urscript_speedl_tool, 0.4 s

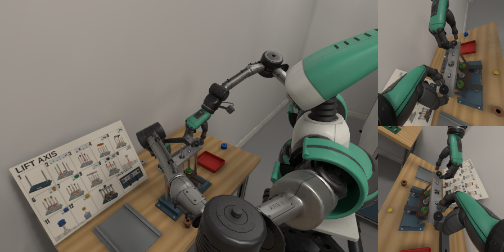R 37 511 727, 0 100 2, -88 1 -48, 31, tips 14 24 124, 24 69 125, 6 70 125, -10 41 64, -22 40 58. L -81 513 587, 0 100 1, -3 1 -100, 31, tips 15 -24 124, 24 -70 125, 7 -70 125, -10 -41 64, -22 -40 57. Base. Camera 1498, 1 51 86, 100 -1 0

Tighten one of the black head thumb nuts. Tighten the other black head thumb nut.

speedl(in_tool([-0.002, -0.003, 0.000, 0.01, -0.02, -1.68]), a=5) # right
rq_move(173) # right
set_thumb([0.000, 0.000, 0.000]) # right
set_index([0.000, 0.000, 0.000]) # right
set_middle([0.000, 0.000, 0.000]) # right
set_ring([0.002, -0.002, 0.001]) # right
set_little([0.000, -0.002, 0.002]) # right
speedl(in_tool([0.002, 0.002, 0.001, 0.00, -0.02, -1.46]), a=5) # left
rq_move(173) # left
set_thumb([0.000, 0.000, 0.000]) # left
set_index([0.000, 0.000, 0.000]) # left
set_middle([0.000, 0.000, 0.000]) # left
set_ring([0.000, 0.000, 0.004]) # left
set_little([-0.001, 0.000, 0.003]) # left
set_base([0.000, 0.000, 0.000])
